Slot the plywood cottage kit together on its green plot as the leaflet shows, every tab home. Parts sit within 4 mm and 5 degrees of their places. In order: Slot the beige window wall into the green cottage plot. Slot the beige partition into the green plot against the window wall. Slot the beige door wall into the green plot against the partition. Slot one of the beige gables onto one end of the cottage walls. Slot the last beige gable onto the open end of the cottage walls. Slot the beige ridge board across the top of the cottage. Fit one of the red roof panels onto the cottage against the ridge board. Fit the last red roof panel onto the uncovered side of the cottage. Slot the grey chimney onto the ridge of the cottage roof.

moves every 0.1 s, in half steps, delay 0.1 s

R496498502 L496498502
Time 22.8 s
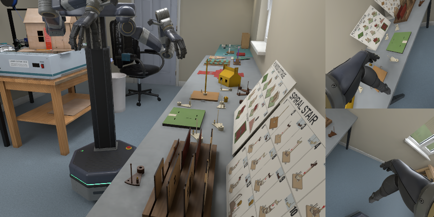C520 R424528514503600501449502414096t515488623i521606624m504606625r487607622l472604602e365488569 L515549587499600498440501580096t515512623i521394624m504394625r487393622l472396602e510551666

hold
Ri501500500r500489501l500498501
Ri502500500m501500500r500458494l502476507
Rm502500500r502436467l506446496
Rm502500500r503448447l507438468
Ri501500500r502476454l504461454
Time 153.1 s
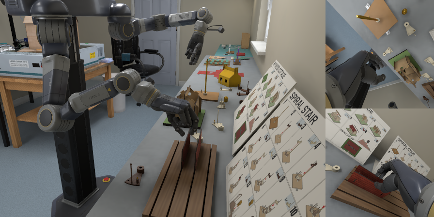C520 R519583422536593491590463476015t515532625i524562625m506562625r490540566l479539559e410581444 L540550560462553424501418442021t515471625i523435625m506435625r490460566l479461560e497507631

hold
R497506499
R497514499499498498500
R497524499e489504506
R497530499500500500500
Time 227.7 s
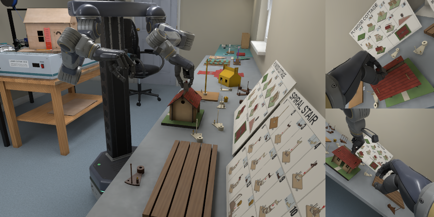C520 R468552476546589497589454493019t515530624i524563625m506564626r490540566l479539559e394561533 L527570511513599501404512526005t515468624i515440625m506456565r491459559l479462554e531529588

L500514504
L502518504
L502520504
hold
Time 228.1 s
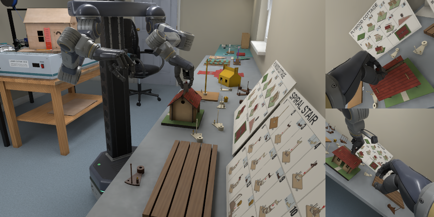C520 R467552476546589496589454493019t515530624i524563625m506564626r490540566l479539559e394561533 L527571511513599500404513526005t515467624i515439625m506456565r491459559l479462554e531530588

L502518504
hold
Lt504474489i505525489
L502514504t501491497i501509497
L502510504t500501500i500499500
L502506504t500502500i500498500
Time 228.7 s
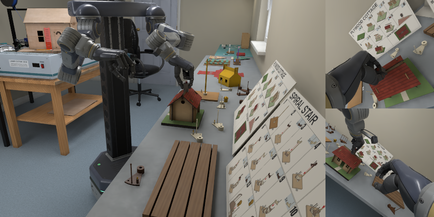C520 R468552476546589497589454493019t515530624i524563625m506564626r490540566l479539559e394561533 L527571511513599500404512526006t515468624i515438625m506456565r491459559l479462554e531530588

L502502504t500503500i500497500
L500496504t501504500i500497500
L500494504t501512500i500489500m500500502r500500502l500500503
L500494504t501518500i500483500m500500504r500502503
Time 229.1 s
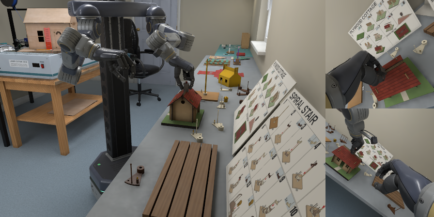C520 R468552476546589497589454493019t515530624i524563625m506564626r490540566l479539559e394561533 L527571511513599501404512526014t515474624i515433626m506456566r491459559l479462555e531530588

Lt500515500r500501506
Lt500508500m500500506
L501496502m500500505l500500501
L500488504
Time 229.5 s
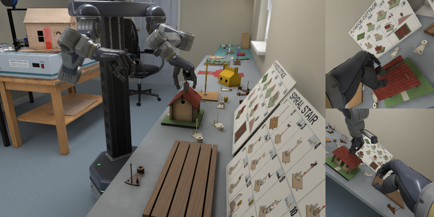C520 R468552475546589497589454493019t515530624i524563625m506564626r490540566l479539559e394561533 L527571511513599501404512526036t515488624i515419625m506456572r491460564l479462557e531530588

L500474504m500500502r499500502l500500501
L502456508l500499501
L503440514
L509430534l500499501e525470512
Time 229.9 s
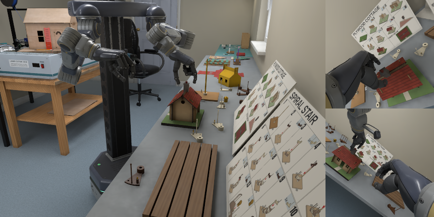C520 R468552475546589497589454493019t515530624i524563625m506564626r490540566l479539559e394561533 L528562512513599501404512526036t515488624i515419625m506456574r490460566l479461559e532526588

L514428554e540466524
R502498504 L518430570
L520436578e553460542
L519464576e556448549
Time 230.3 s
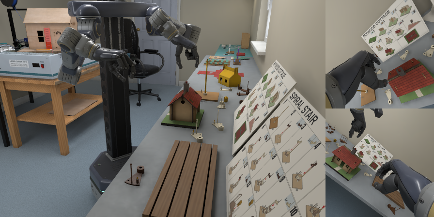C520 R468552475546589497589454493019t515530624i524563625m506564626r490540566l479539559e394561533 L531547526513599500404512526036t515488624i515419625m506456574r490460566l478461559e543518595

L518498570e547462549
L513518552e533480539
L508524532e522488527
L504516516e508494511
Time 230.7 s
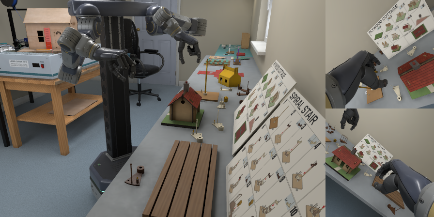C520 R468552476546589497589454493019t515530624i524563625m506564626r490540566l479539559e394561533 L534549537513599500404512526036t515488624i515418625m506456574r490460566l478461559e551512604

L501504506e501494502
Le500498500
hold
hold
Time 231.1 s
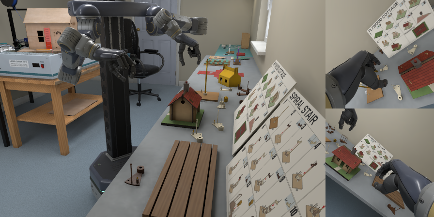C520 R468552475546589497589454493019t515530624i524563625m506564626r490540566l479539559e394561533 L535550538513599501404512526036t515488624i515418625m506456574r490460566l478461559e551512604

hold
hold
hold
hold
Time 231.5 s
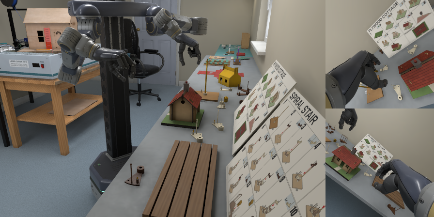C520 R468552475546589497589454493019t515530624i524563625m506564626r490540566l479539559e394561533 L535550538513599501404512526036t515488624i515418625m506456574r490460566l478461559e551512604

hold
hold
hold
hold
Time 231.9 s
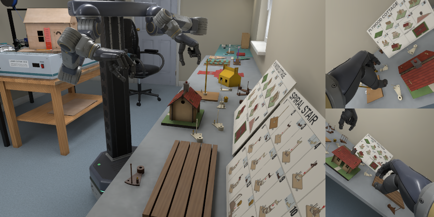C520 R468552475546589497589454493019t515530624i524563625m506564626r490540566l479539559e394561533 L535550538513599501404512526036t515488624i515418625m506456574r490460566l478461559e551512604

done
